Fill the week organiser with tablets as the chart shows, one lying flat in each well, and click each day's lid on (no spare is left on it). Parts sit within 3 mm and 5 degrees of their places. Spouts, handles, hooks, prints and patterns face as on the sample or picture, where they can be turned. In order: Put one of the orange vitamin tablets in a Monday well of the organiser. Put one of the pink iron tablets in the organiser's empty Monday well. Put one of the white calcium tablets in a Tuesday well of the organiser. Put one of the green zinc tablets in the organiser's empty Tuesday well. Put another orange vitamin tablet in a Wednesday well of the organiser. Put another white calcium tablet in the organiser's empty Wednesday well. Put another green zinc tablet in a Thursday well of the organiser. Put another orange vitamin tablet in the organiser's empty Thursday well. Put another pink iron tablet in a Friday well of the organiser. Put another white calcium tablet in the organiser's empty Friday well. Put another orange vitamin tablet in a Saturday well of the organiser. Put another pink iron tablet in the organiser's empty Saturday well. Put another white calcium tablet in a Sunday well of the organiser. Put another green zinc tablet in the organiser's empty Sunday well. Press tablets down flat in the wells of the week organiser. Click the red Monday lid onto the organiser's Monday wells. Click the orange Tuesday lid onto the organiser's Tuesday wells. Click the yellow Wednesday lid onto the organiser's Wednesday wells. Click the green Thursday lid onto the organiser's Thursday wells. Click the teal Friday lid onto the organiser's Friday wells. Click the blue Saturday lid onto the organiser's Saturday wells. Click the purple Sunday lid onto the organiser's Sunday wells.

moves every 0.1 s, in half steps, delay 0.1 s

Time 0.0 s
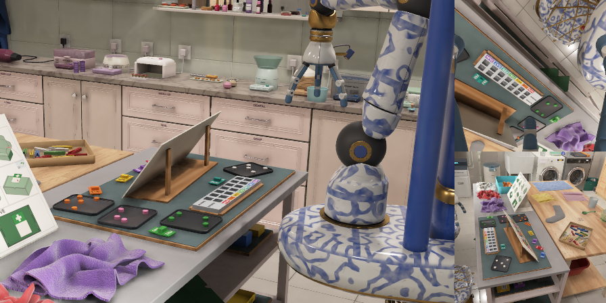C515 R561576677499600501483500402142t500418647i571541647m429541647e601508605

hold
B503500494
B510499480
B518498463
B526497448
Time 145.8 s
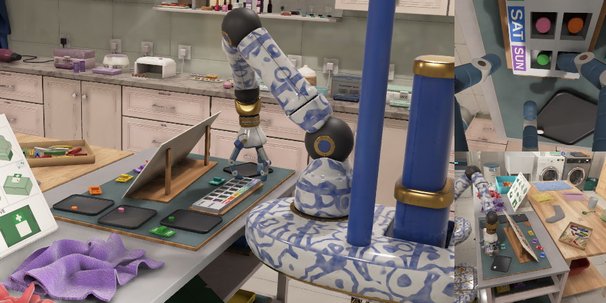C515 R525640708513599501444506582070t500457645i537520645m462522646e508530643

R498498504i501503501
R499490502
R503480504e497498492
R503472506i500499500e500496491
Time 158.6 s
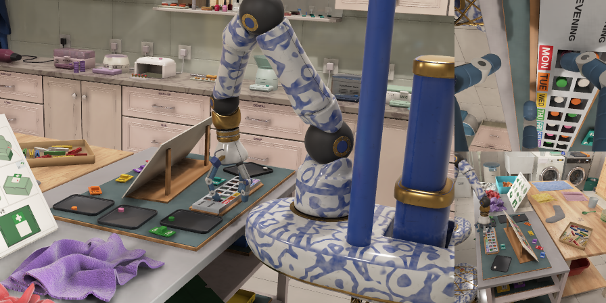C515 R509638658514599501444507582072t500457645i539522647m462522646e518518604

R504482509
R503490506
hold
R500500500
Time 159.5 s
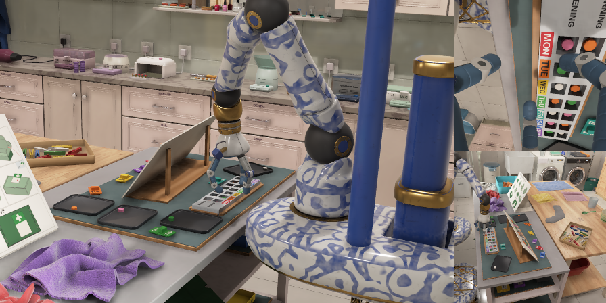C515 R510634660514599501444507582071t500457645i537521646m462522646e520517603

R494522495
R496528498
R500524500
R500516500
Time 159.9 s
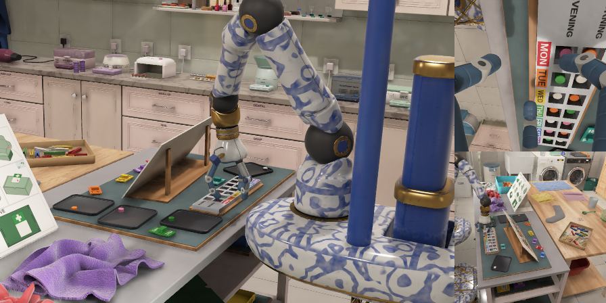C515 R509639659514599501444507582071t500457645i537521646m462522646e516519604

hold
hold
hold
R502502496i501501501
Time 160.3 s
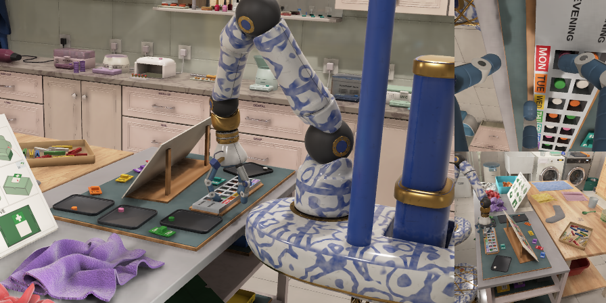C515 R508640659513599501444507582070t500457645i536521645m462522646e515519605

hold
R504502497i502501501
R504498497
R503490499
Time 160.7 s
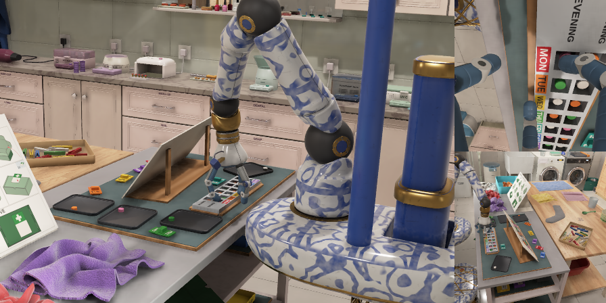C515 R509640659513599501444507582070t500457645i536522645m462522646e516519604

R504480502
R503474506i500499500
R504474509
R504480509i499499500
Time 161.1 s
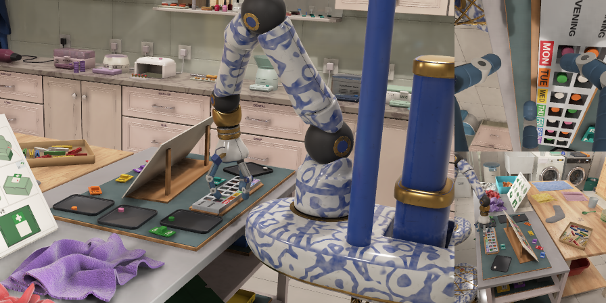C515 R509637659514599501444507582071t500457645i538522646m462522646e519517603

hold
hold
R500500500
hold
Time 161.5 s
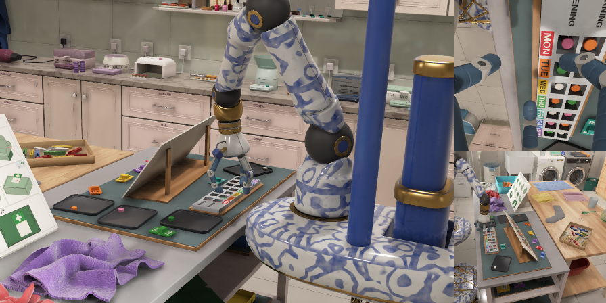C515 R510634660514599501444507582071t500457645i537521646m462522646e520516603

B500499500
B500493500
B500481500
B500467500
B500457500
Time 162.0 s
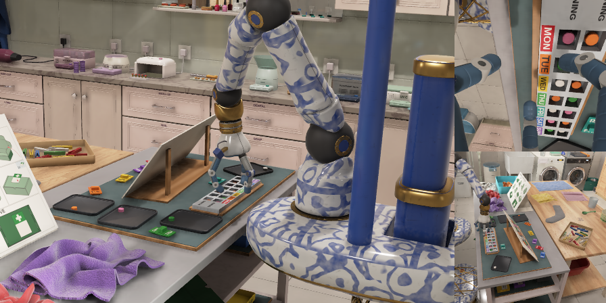C515 R511634663514599501444507582071t500457645i537521646m462522646e522516606

B500452500
B500452500
B500455499
B500463499
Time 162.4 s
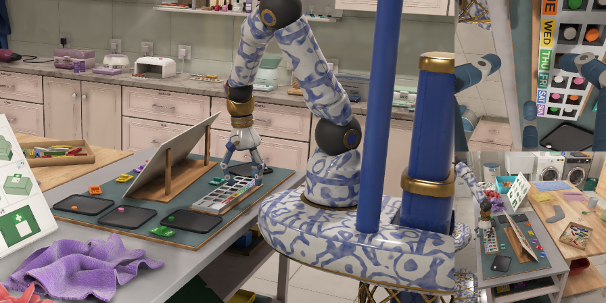C515 R520634681514599501444507582071t500457645i537521646m462522646e530516624

B500475500
B500489500
hold
hold
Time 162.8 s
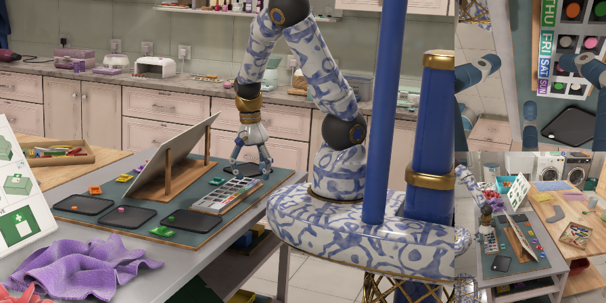C515 R525634691514599501444507582071t500457645i537521646m462522646e535516635

hold
hold
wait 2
Rt500496502i504503501m496502501
Rt500485504i514509503m486508503
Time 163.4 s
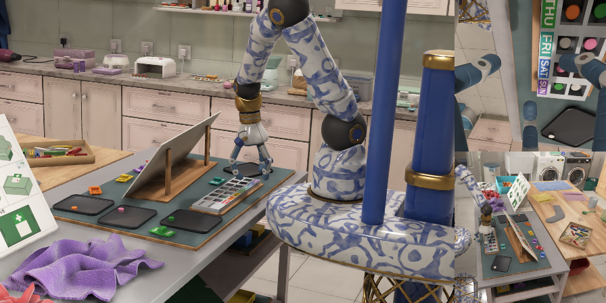C515 R525634691514599501444507582071t500457645i537521646m462522646e535516634

Rt500474504i526515503m475515503
Rt500470500i528516500m473516500
Rt500480498i520511497m480511497
Rt500486497
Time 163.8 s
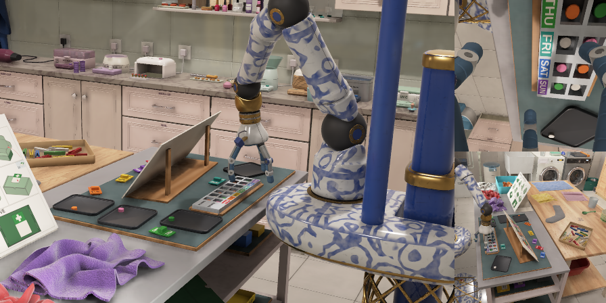C515 R525634691514599501444507582125t500430649i562536649m439535649e535516634

hold
Rt500497499
R500498500t500505500i498499500m502499500
R499484502t500514500i493496500m508496500
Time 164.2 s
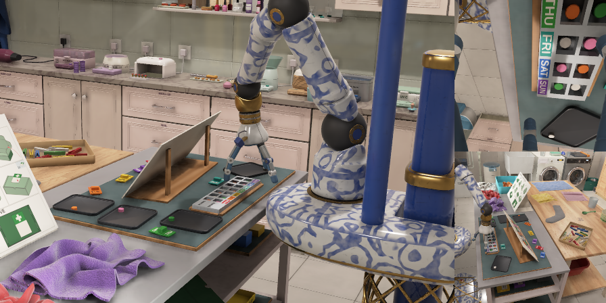C515 R525634691514599501444507582142t500417647i571541647m429540646e535516634

R495464504500502500500i489494500m511494500
R484440514502506501500t500510500i490494500m510495500
R469422525501510503500t500506500i490495500m510494500
R458412534503514504500t500505500i490494500m510494500e509498491
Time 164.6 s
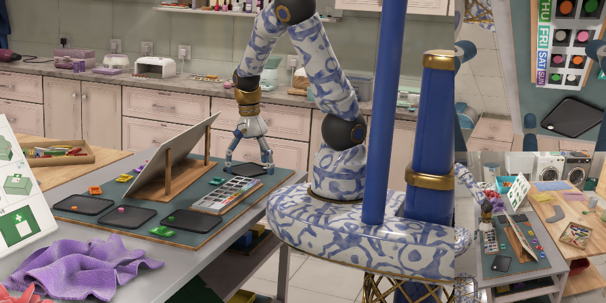C515 R523627692513599501445507583122t500431647i560535647m440534647e539514633

R452408541503514504500t500504500i490494500m510494500e496504495
R448410541503514504500t500506500i490494500m510494500
R446412544503514504500t500507500i490494500m510494500
R441418549501516503500t500508500i490494500m510494500
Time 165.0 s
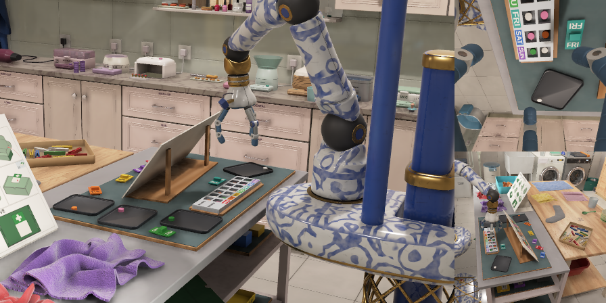C515 R513608700510599501453504588099t500438647i548528647m452528647e540514632

R435426552501516503500t500508500i490494500m510494500
R426440556502514505500t500509500i490494500m511494500
R421454563502514505500t500509500i489494500m511494500
R416470567502514505500t500509500i489494500m511494500e427548559
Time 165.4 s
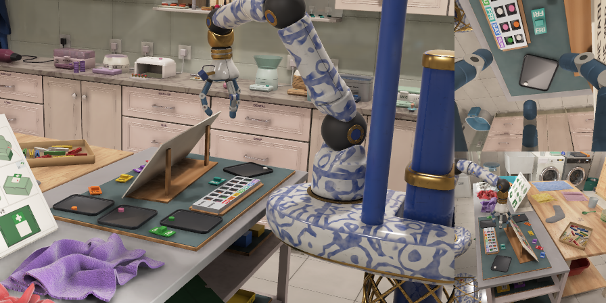C515 R499592710508600501463502593074t500448647i536521647m464520647e531518638

R412488570502514505500t500512500i489494500m511494500
R412508570502514505500t500512500i489494500m510494500
R415526569502514505500t500513500i495497500m505497500
R420546564502514505500t500513500i496497500m504498500
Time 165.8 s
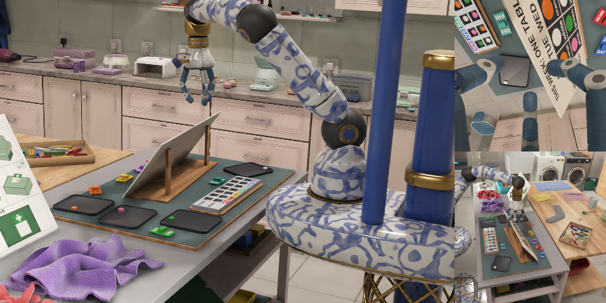C515 R481589724506600501473500596045t500462647i524514647m477513647e517529653

R427560559501514507500t500507499i498499499m502499499
R434574554501514507500t500504498i493496497m507496497
R441586549503514508500t500503500i499499500m501499500
R447594542503514508500t500502500i498499500m502499500
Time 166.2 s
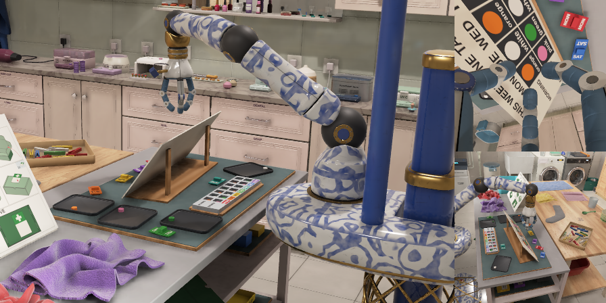C515 R465600737504600501483499599030t500474646i519511646m482511646e508544669

R450594540501514507500t500506498i493496497m506497497e480574548
R453594539502514505500t500501500i501501500m498501500
R456592538502514505500t500501500i499500500m501500500
R464578531501512507500t500505499i495497498m505497498
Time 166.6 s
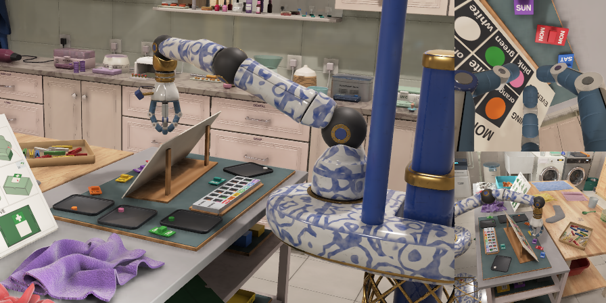C515 R455620745501600502493498600020t500478645i514508645m486508644e504559679

R471566526499510506500t500510496i488493494m512493494
R480548517t500499501i505502502m496502502
R490534511501502503500i509505504
R495516504
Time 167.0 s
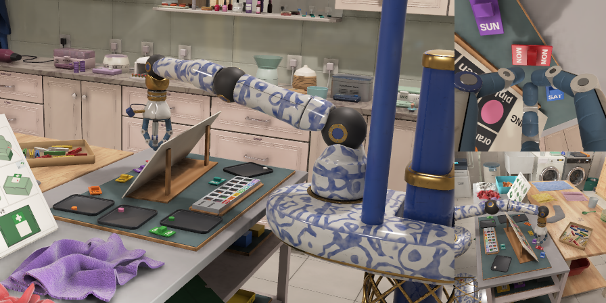C515 R448634750498600502500498600009t500484644i509505643m491506642e505572690

hold
hold
R500500500
R500502500500502500500
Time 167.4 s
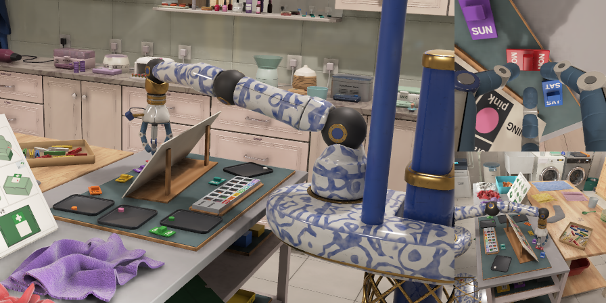C515 R448636750497600502500498600027t500478646i519511647m482510647e505574690

R499510497
R496520494500504500500
R495526493500506500500
R497526496
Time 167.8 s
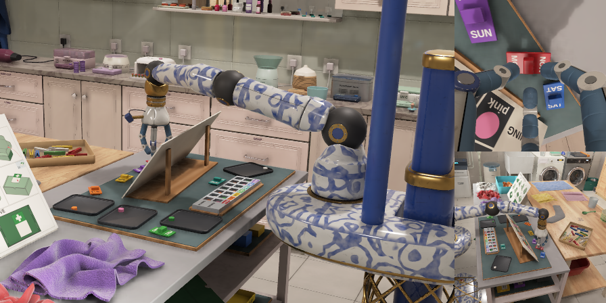C515 R447638750497600502502498600027t500478646i519511647m482511647e505574689

R500520500
R500514500
R500508500
hold
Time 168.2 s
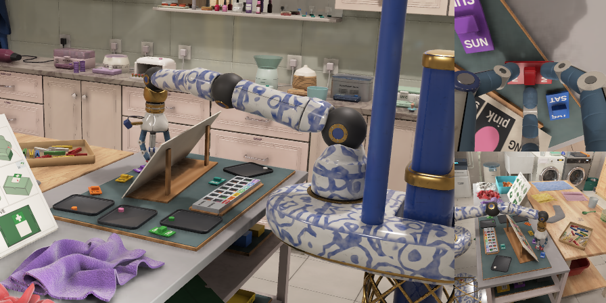C515 R447642749498600502504498600027t500478646i519511647m482511647e504576689

hold
R502500501t500504500i495497500m504497500
hold
R500498500t500504500i495497500m505497500
Rt500504501i495497500m505498500
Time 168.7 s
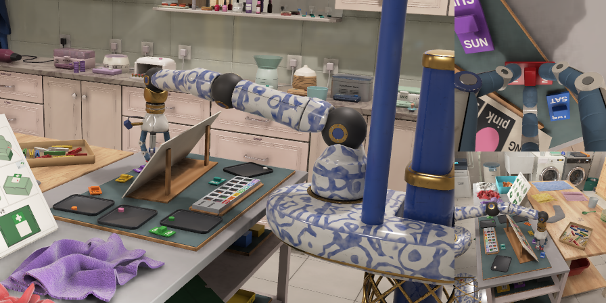C515 R447643749498600502504498600023t500480646i517510647m483509647e504576688

R500500500t500504501i495497500m505498500
R500498500t500505500i494497500m505497500
R500482500t500505497i493496496m507496496
R503462499t500512493i483490489m516490489
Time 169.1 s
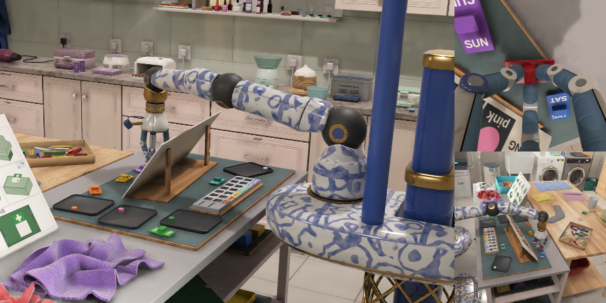C515 R447642749498600502504498600014t500484648i513507648m487507648e504576689

R514434489500496500500t500515491i480488485m520489486
R527414478500490500500i481489487m518490488e493428449
R538404466500486500500t500515492i481488487m518490488
R544404462500486500500t500517491i479487485m521489486
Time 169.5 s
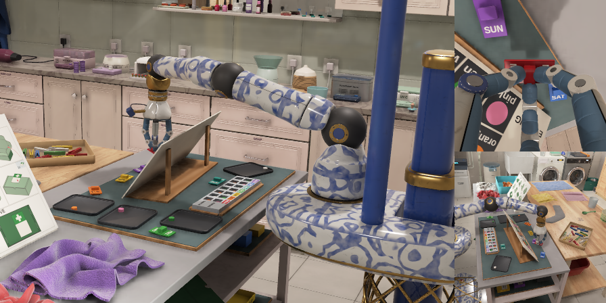C515 R450630747497600502500498600010t500485646i511507646m489505646e503566683

R549406458498486499500t500519489i477485482m523488483
R550408456499486497500t500520488i476484481m524487482
R553410453499486497500e524428440
R555414450499486497500m523488483e529432439
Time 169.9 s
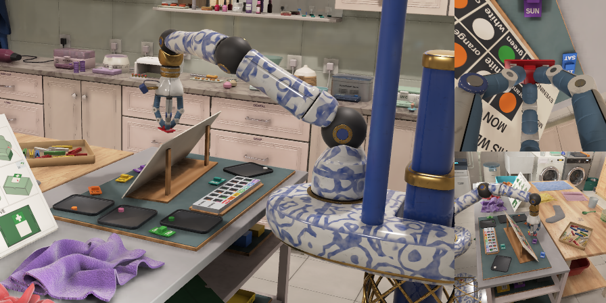C515 R460610739496600502490498599009t500486646i510507646m490505645e506547670

R555422441499484497500e536430435
R557432433499484497500e545432431
R558446422498486499500e554434422
R558460413500486500500e560438418
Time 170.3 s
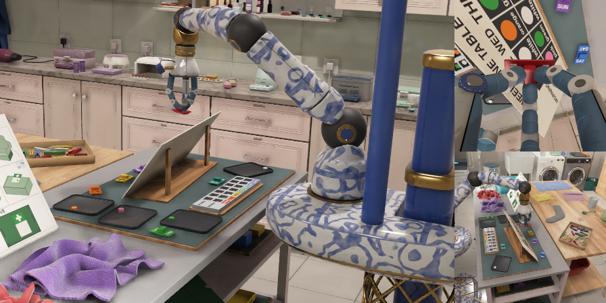C515 R470595729497600502481498598009t500486646i510507646m490505645e514532655

R556478405499486497500
R553496401499486497500
R549514401499486497500
R544528401499486497500
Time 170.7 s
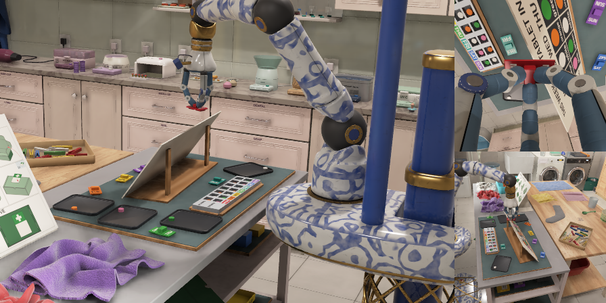C515 R483589707496600502470497595009t500486646i510507646m490505645e529519638

R535546406499486497500e561478446
R526560410499486497500t500519489i477483481e547490452
R518570417499486497500e532496460
R515578422498486499500e521500468
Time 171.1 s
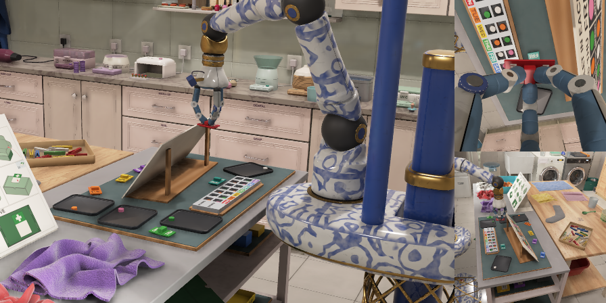C515 R491598687496600501460497592009t500486646i511507646m490505645e543514626

R511582427500486500500
R507584429500486500500
R504584435498486499500
R505582442497486501500
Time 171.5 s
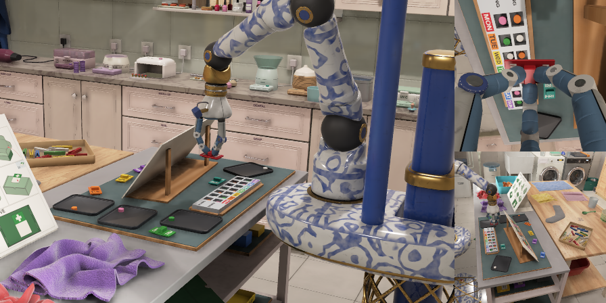C515 R493615671497600501451497587009t500486646i511506646m490505645e546514620

R505574455499488502500
R503560468499492502500
R501544485
R500530496i477482481m523488484
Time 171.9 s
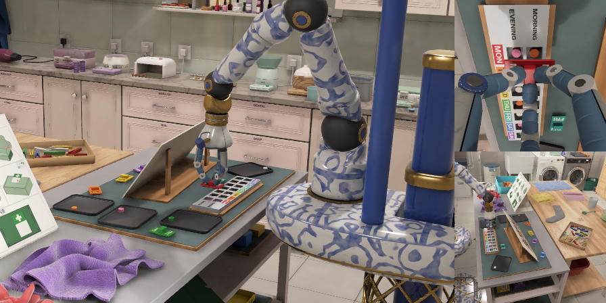C515 R494631661497600500444498582009t500486646i511506646m490505645e542517618

R500514500
Rt500514493i483485487m516492490
Ri484485488m515493491
R500500500
